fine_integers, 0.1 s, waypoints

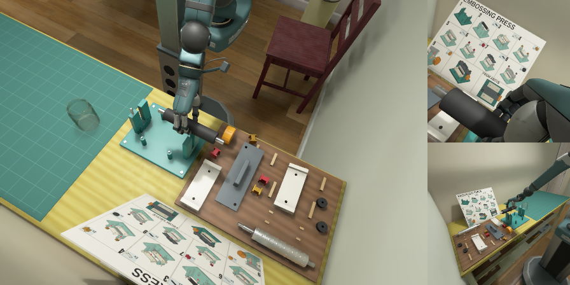R 227 -487 186, 24 -10 -96, 0 -99 10, 32, tips 15 24 124, 20 71 125, 4 71 125. Base. Camera 409 -803 790, -14 44 -89, 88 47 9
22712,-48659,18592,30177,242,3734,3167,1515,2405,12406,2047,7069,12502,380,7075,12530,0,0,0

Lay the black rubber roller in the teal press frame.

22799,-48699,18714,30288,283,3735,1721,1624,4703,11708,2016,5622,12117,414,6250,12284,-2473,0,-1
